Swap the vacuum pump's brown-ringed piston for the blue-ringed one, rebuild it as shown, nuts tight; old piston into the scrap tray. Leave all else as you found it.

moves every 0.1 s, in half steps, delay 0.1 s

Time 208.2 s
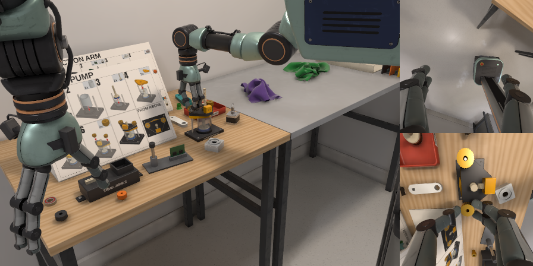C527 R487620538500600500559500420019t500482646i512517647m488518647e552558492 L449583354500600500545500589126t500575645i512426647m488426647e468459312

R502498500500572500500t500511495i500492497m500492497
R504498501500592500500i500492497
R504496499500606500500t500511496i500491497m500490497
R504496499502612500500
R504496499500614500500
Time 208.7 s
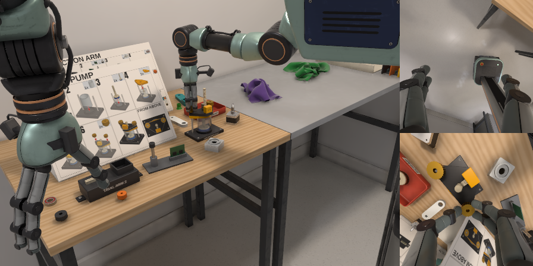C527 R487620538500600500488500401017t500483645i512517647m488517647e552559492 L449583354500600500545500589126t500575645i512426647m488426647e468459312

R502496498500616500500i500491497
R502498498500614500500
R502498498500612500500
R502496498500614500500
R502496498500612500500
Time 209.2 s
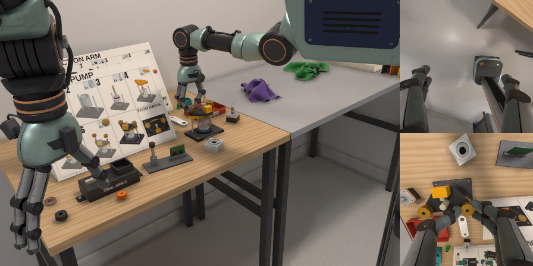C527 R487620538500600500409500459016t500483646i512517647m488517647e553559492 L449583354500600500545500589126t500575645i512426647m488426647e468459312

R502498498502614500500
R502498498502612500500
R500496498500614500500
R500496500500616502500
R500498500500614502500
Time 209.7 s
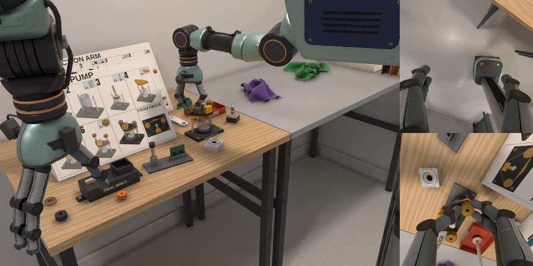C527 R487620537500600500417500556016t500483646i512516646m488517647e553559492 L449583354500600500545500589126t500575645i512426647m488426647e468459312

R500498500500614500500
R500496500500614500500
R500496500500614500500
R500498500500614500500
R500498500500616500500
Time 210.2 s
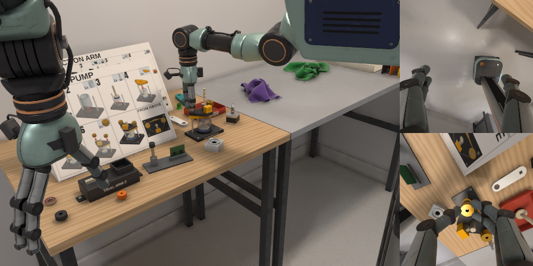C527 R487620537500600500504500600016t500483646i512516646m488516647e552559492 L449583354500600500545500589126t500575645i512426647m488426647e468459312

R502496500502614500500
R502496502502614500500
R502498502500612500500
R502496502500614500500
R502496502500614500500
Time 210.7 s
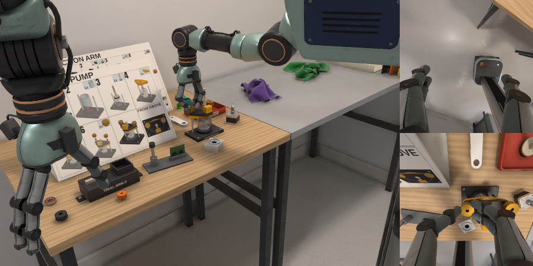C527 R486620537500600500587500549016t500483646i512516646m488516647e552558492 L449583354500600500545500589126t500575645i512426647m488426647e468459312

R502498502500614500500
R502496502502608500500
R502496500502570500500
R502498500500528500500
hold
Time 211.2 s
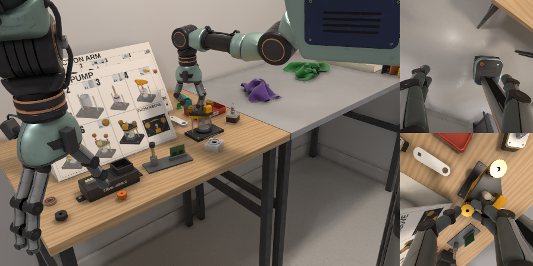C527 R486620537500600500595500470016t500483646i512516646m488517647e552558492 L449583354500600500545500589126t500575645i512426647m488426647e468459312

R502496500
R502496500500498500500t500509497i500494498m500493498
R502496500500486500500t500503499i500498499m500498499
R502494500500472502500t500499500i500501500m500501500
R502494498500448502500t500498500i500502500m500502500
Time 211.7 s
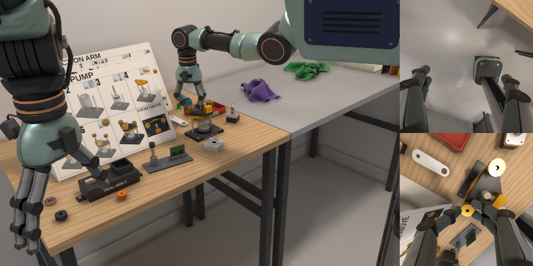C527 R486620538500600500597500475018t500483646i512517647m488517647e552558492 L449583354500600500545500589126t500575645i512426647m488426647e468459312

R502492498502428500500t500497500i500503500m500503500
R502494498502406500500t500497500m500503500
R502496498500394500500
R505498497498388500500t500498500
R505498497500386500500
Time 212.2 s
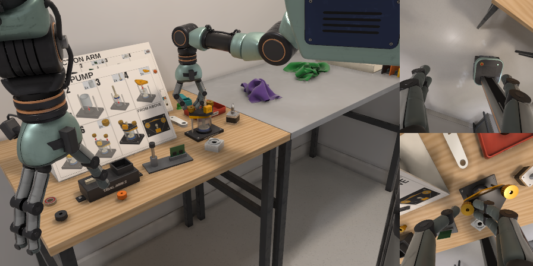C527 R486619537500600500587500549025t500479646i512521647m488521647e552559492 L449583354500600500545500589126t500575645i512426647m488426647e468459312

R504500499500388500500
R504500499500386500500m500499500
R504498499500386500500
R504498499500386500500
R504498501500388500500
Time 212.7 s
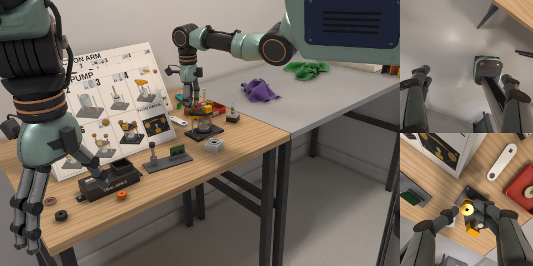C527 R487619537500600500504500600026t500478646i512521647m488521647e553559492 L449583354500600500545500589126t500575645i512426647m488426647e468459312

R504498501500386500500
R504498501500388500500
R504498501500390500500
R504498501500388500500
R504498501500386500500
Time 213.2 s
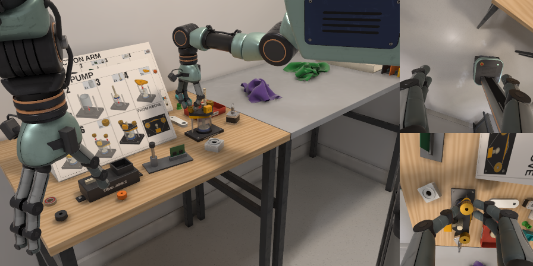C527 R487619537500600500417500555026t500478646i512521647m488521647e553559492 L449583354500600500545500589126t500575645i512426647m488426647e468459312

R502498500500388500500
R502498500500386500500
R502498500500388500500
R502498502500388500500
R502498502500388500500
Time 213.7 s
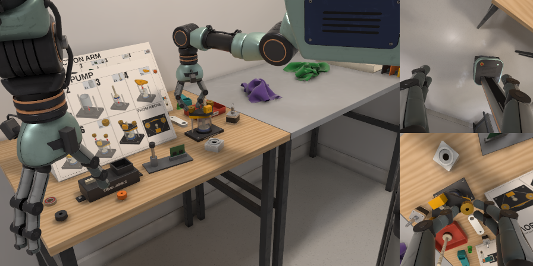C527 R487619538500600500410500457026t500478646i512521647m488521647e553559492 L449583354500600500545500589126t500575645i512426647m488426647e468459312

R500498500500388500500
R500500500500386500500
R500500500500388500500
R502500500500388500500
R500500498500386500500
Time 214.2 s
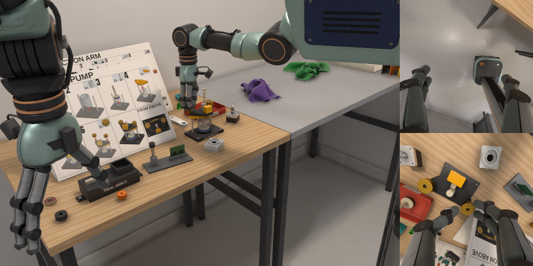C527 R487619538500600500489500401026t500478646i512521647m488521647e552558492 L449583354500600500545500589126t500575645i512426647m488426647e468459312

R500502498500388500500
R500502498500392500500
R502500500500432500500
hold
hold
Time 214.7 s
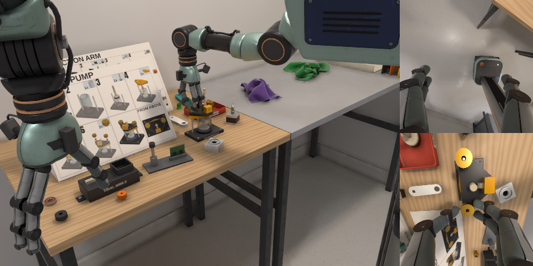C527 R486620538500600500564500423026t500478646i512521647m488521647e552558492 L449583354500600500545500589126t500575645i512426647m488426647e468459312

R502498498500500502500
hold
R502498498500500500500
hold
R502498500t500505500i500495500m500494500
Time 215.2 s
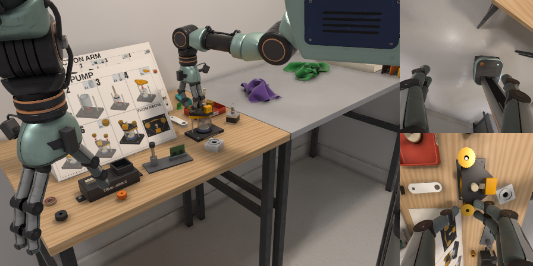C527 R486620538500600500564500423026t500478646i512521647m488521647e552558492 L449583354500600500545500589126t500575645i512426647m488426647e468459312

Rt500506500i500494500
R502496500500502500500t500506500
R502496500500514500500t500502499i500498499m500497499
R502498500500528500500t500506497i500496498m500494497
R502498500500550500500t500508496i500494497m500492496
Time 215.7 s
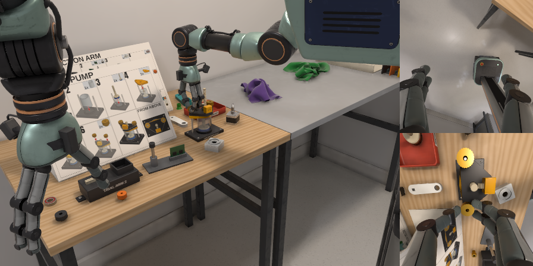C527 R486620538500600500559500419019t500482646i512518647m488518648e552558492 L449583354500600500545500589126t500575645i512426647m488426647e468459312

R504498501502572500500t500509496
R504496501502592500500i500493497m500492497
R504496501500606500500
R504496501500612502500
R504496499500614502500
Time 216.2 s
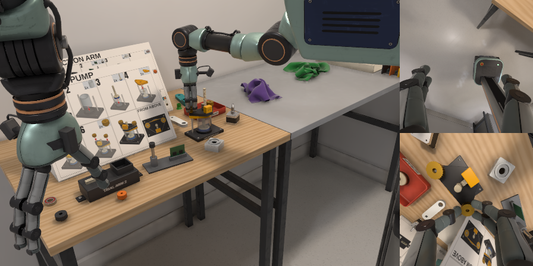C527 R487620538500600500487500401017t500483645i512517646m488517647e552559492 L449583354500600500545500589126t500575645i512426647m488426647e468459312

R504496499500614500500
R502496498500612500500
R502496498500612500500
R502496498500614500500
R502496498500612500500
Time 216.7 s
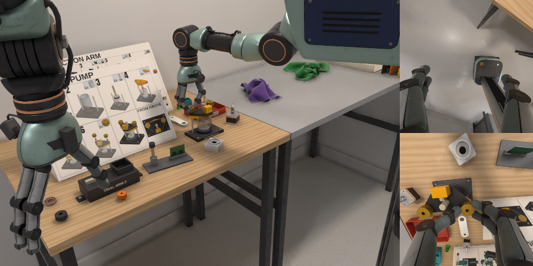C527 R487620538500600500409500459017t500482645i512517646m488517646e553559492 L449583354500600500545500589126t500575645i512426647m488426647e468459312

R502496498500612500500
R502496498500614500500
R502496498502614500500
R500496498502614500500
R500496498500612500500
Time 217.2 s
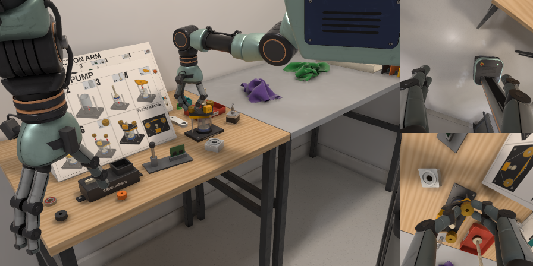C527 R487620537500600500417500556017t500482645i512517646m488516646e553559491 L449583354500600500545500589126t500575645i512426647m488426647e468459312

R500496500500614502500
R500496500500614502500
R500496500500614500500
R500496500500614500500
R500496500502614500500
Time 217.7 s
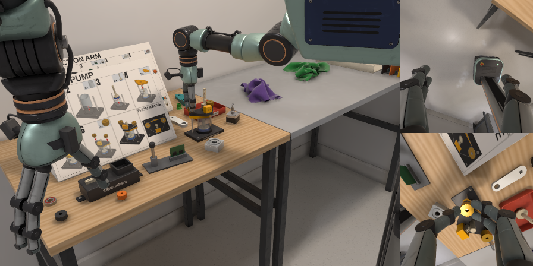C527 R487620537500600500504500600017t500482645i512516646m488516646e552559492 L449583354500600500545500589126t500575645i512426647m488426647e468459312

R500496500502614500500
R500496502500612500500
R500496502500614500500
R500496502502614500500
R502496502502612500500
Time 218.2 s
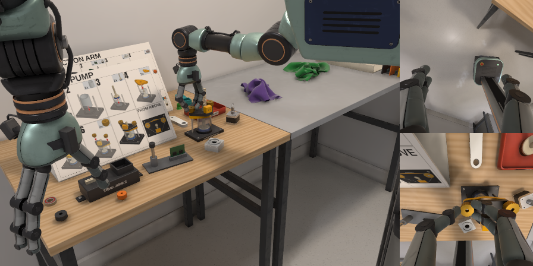C527 R486620537501600500587500548017t500482645i512516646m488516646e552558492 L449583354500600500545500589126t500575645i512426647m488426647e468459312

R502496502500616502500
R502496502500608502500
R502496502500570500500
hold
hold
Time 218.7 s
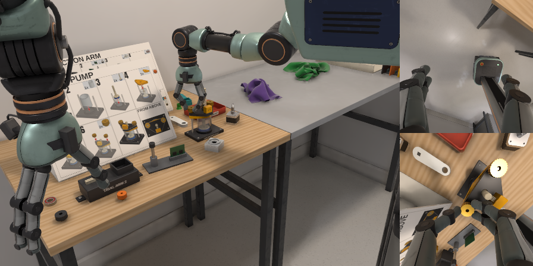C527 R486620537500600500595500470017t500482645i512516646m488517646e552558492 L449583354500600500545500589126t500575645i512426647m488426647e468459312

hold
R502494500500486500500t500505498i500497499m500496499
R502492500500470500500t500499500i500499500m500499500
R502492500500448500500t500498500i500501500m500501500
R502492500502428500500t500497500i500502500m500502500
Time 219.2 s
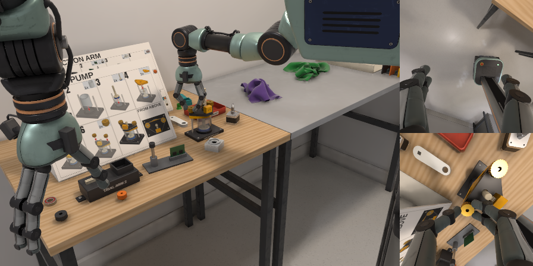C527 R486620537500600500598500483019t500481645i512517646m488518647e552558492 L449583354500600500545500589126t500575645i512426647m488426647e468459312

R502492498500406500500t500498500
R503496496500392500500t500499500
R503498496500390500500
R505498497500388500500
R504498499498386500500
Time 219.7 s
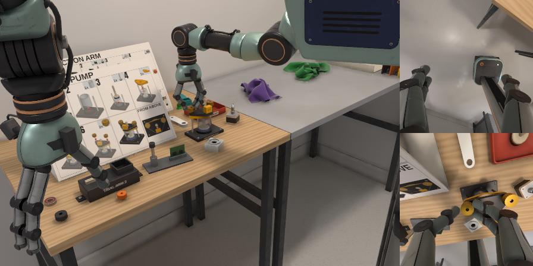C527 R486619537500600501575499566023t500479645i512519646m488519647e552559491 L449583354500600500545500589126t500575645i512426647m488426647e468459312

R506498499498388500500m500501500
R504498499500386500500i500501500
R504500499500386500500t500499500
R504498499500388500500
R504498501500386500500i500501500
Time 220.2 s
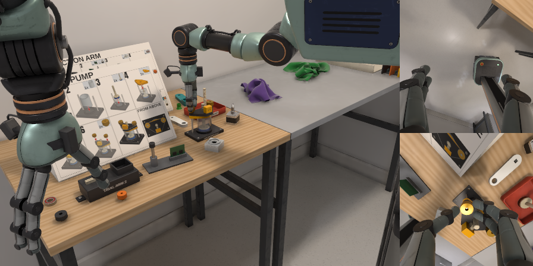C527 R487619537500600500483500599024t500479645i512520646m488520647e552559492 L449583354500600500545500589126t500575645i512426647m488426647e468459312

R504498501500388500500
R504498501500384500500
R504498501500384500500
R504498501500388500500
R502498502500388500500
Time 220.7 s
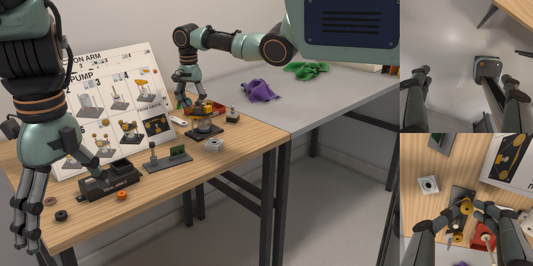C527 R487619537500600500407500537025t500478645i512521646m488520647e553559492 L449583354500600500545500589126t500575645i512426647m488426647e468459312

R502498502500388500500
R502498502500386500500
R502498500500386500500
R502498500500388500500
R502500500500386500500
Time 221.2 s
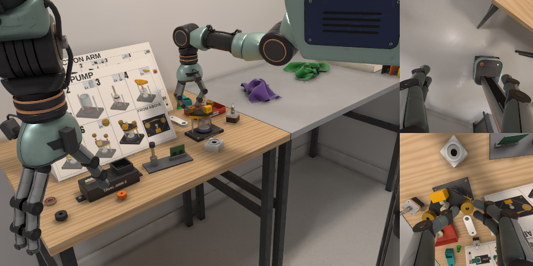C527 R487619538500600500420500440025t500478645i512521646m488520647e553559492 L449583354500600500545500589126t500575645i512426647m488426647e468459312

R500500500500388500500
R500500500500386500500
R500502500500386500500
R500502498500388500500
R500502498500386500500
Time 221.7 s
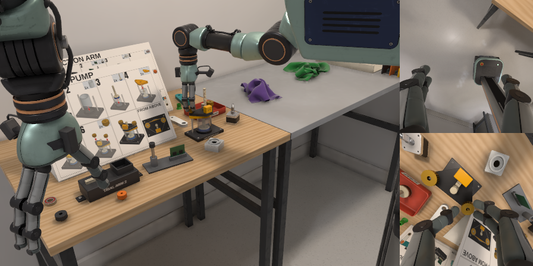C527 R487620538500600500509500400025t500478645i512521646m488520647e552558492 L449583354500600500545500589126t500575645i512426647m488426647e468459312

R500500498500396500500
R502500500500432500500
R502498500500472500500
hold
hold
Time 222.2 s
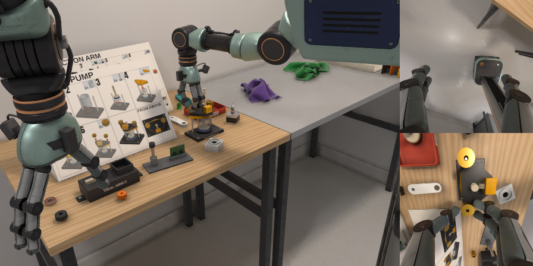C527 R486620538500600500564500423025t500478645i512521646m488520647e551558492 L449583354500600500545500589126t500575645i512426647m488426647e468459312

Rt500503500i500496500m500495499
R502498498502502500500t500504500m500494499
R502498498502512502500t500504500i500496500
R502498500500528502500t500502500i500501500m500499500
R504498501500552500500t500503499i500498499m500497499
R504498501500574500500t500506497i500495498m500494498
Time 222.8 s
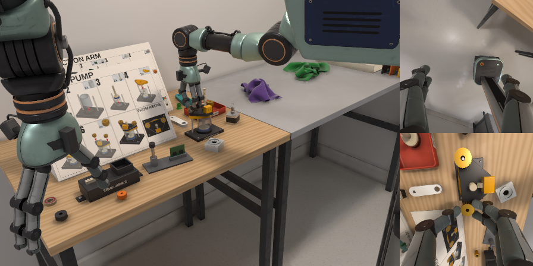C527 R486620538500600500553500415020t500481645i512519647m488518647e552558492 L449583354500600500545500589126t500575645i512426647m488426647e468459312

R502500500500594500500i500494498
R504498501500604500500t500506498m500493498
R504498499500612500500i500495499
R504498499500614502500
R504498499500612502500t500507498i500494499m500493498
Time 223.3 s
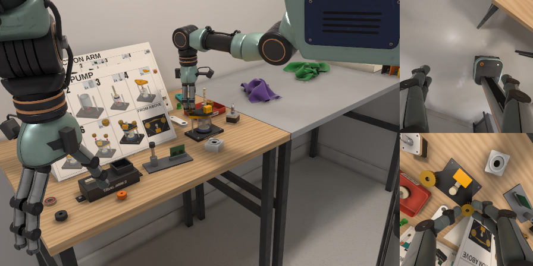C527 R487620538500600500468500405017t500482645i512517646m488517647e552559492 L449583354500600500545500589126t500575645i512426647m488426647e468459312

R504498499500614500500i500495499m500494498
R502498498500616500500
R502498498500614500500t500508497i500494498m500493497
R502498498500612500500t500509497
R502498498500614500500t500506498i500496499m500494498
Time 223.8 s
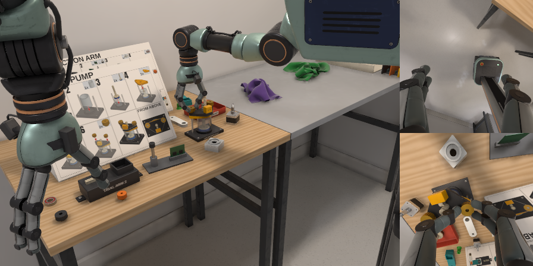C527 R487620537500600500403500478017t500482645i512516646m488516646e553559492 L449583354500600500545500589126t500575645i512426647m488426647e468459312

R502498498500614500500t500507497i500495498
R502498498500612502500t500508497i500494498m500493498
R502498498500614502500t500510497i500493498m500492498
R502498500500614500500t500509497i500494498m500493498
R500498500500614500500m500492498
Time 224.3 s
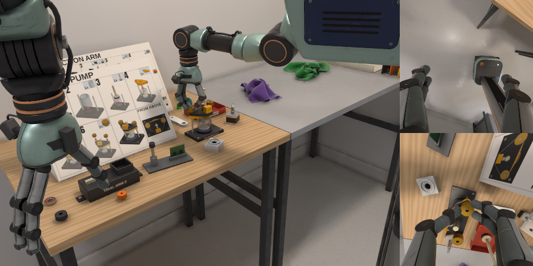C527 R487620537500600500431500572017t500482645i512516646m488516647e553559492 L449583354500600500545500589126t500575645i512426647m488426647e468459312

R500498500500614500500m500492497
R500498500500614500500m500493498
R500498500500614500500t500510496m500492497
R500498500500612500500
R500498500502616500500t500508497m500493497
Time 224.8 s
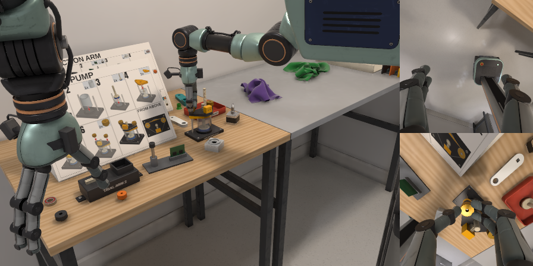C527 R487620537500600500525500597017t500482645i512516646m488516647e552559491 L449583354500600500545500589126t500575645i512426647m488426647e468459312

R502498500502614500500t500509496m500492497
R502498500500614502500
R502498502500612502500
R502498502500612500500t500508497m500493497
R502498502500612500500t500509497m500492497
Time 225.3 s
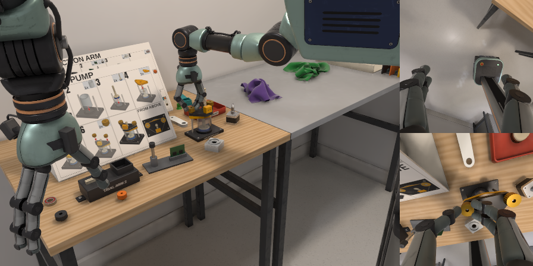C527 R486620537500600500596500529017t500482645i512516646m488516646e552559492 L449583354500600500545500589126t500575645i512426647m488426647e468459312

R502498502500606500500
R502498500500568500500
Rt500506498i500496499m500494498
hold
hold
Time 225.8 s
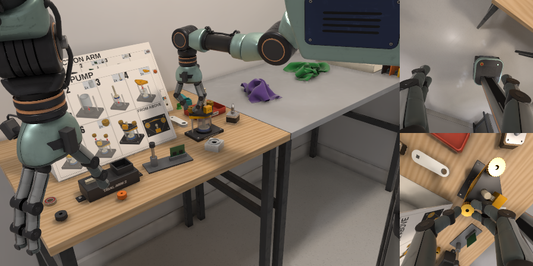C527 R486620537500600500595500469017t500482645i512517646m488517646e552558492 L449583354500600500545500589126t500575645i512426647m488426647e468459312

R502496500500488500500t500503499i500498499m500497499
R502494500500474500500t500501500i500499500m500499500
R502494500500452500500t500499500i500501500m500501500
R502494498500432502500t500498500i500502500m500502500
R502494498500414502500
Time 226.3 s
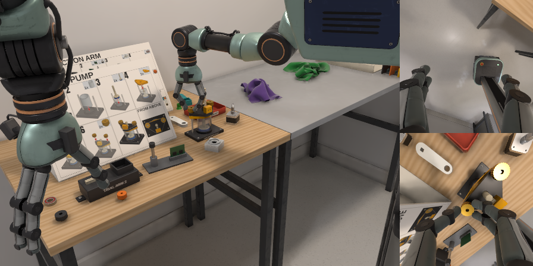C527 R486620537500600500600500494020t500481645i512518647m488518647e552559492 L449583354500600500545500589126t500575645i512426647m488426647e468459312

R502494498500400500500
R504494499500398500500
R502496498500394500500i500501500m500501500
R504498499500394500500t500499500
R504498499500396500500
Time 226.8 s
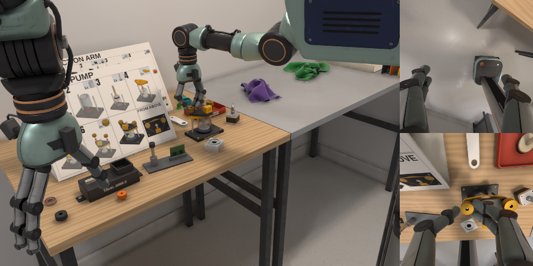C527 R486619537500600500566500575022t500480645i512520647m488519647e552559492 L449583354500600500545500589126t500575645i512426647m488426647e468459312

R504498499500396500500i500501500m500501500
R504498499500394500500t500499500
R504498499500396500500
R504498499500394500500
R504498501500394500500
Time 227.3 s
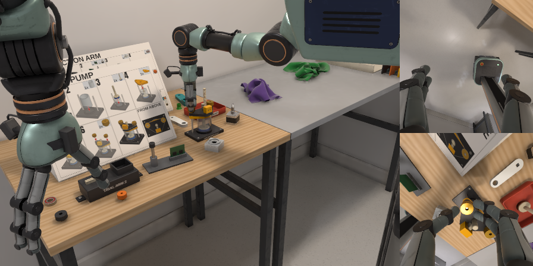C527 R487619537500600500479500598025t500479645i512521647m488520647e553559492 L449583354500600500545500589126t500575645i512426647m488426647e468459312

R504498501500394500500
R504498501500396500500
R502498500500394500500
R502500500500394500500
R502500500500396500500
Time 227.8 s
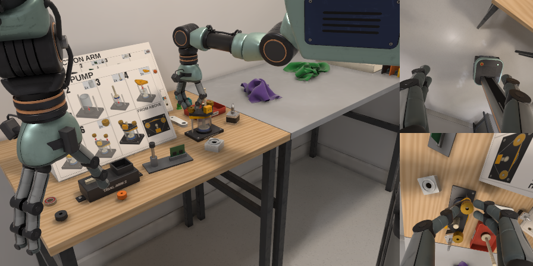C527 R487619537500600500408500538025t500478645i512521647m488520647e553559492 L449583354500600500545500589126t500575645i512426647m488426647e468459312

R502502500500396500500
R502502502500394500500
R502502502500396500500
R502502500500396500500
R502502500500394500500
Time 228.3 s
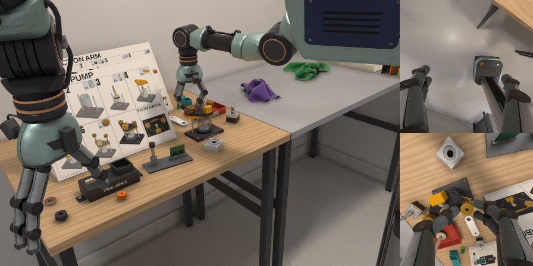C527 R487620538500600500415500448025t500478645i512521647m488520647e552559492 L449583354500600500545500589126t500575645i512426647m488426647e468459312

R502500500500402500500
R502498500500438500500
R502498500500476500500
hold
hold
